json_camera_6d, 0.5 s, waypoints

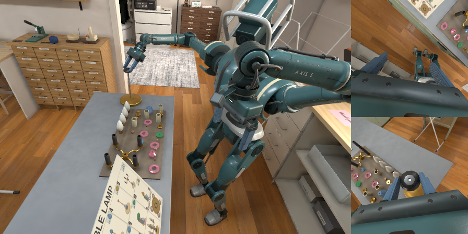R -289 -296 1197, -52 85 1, -73 -46 51, 49. L 150 39 548, -6 78 62, -40 -58 71, 110. Base. Camera 763, 5 -78 -62
{"right": {"position": [-0.289, -0.296, 1.197], "rotation": [-0.436, -0.258, -0.862, -0.732, -0.456, 0.507], "gripper": 0.049}, "left": {"position": [0.150, 0.039, 0.548], "rotation": [-0.915, 0.208, -0.346, -0.400, -0.585, 0.706], "gripper": 0.110}, "base": [0.000, 0.000, 0.000]}

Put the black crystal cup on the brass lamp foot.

{"right": {"position": [-0.298, -0.183, 1.286], "rotation": [-0.441, -0.263, -0.858, -0.732, -0.448, 0.514], "gripper": 0.039}, "left": {"position": [0.150, 0.039, 0.548], "rotation": [-0.915, 0.208, -0.346, -0.400, -0.585, 0.706], "gripper": 0.110}, "base": [0.000, 0.000, 0.000]}
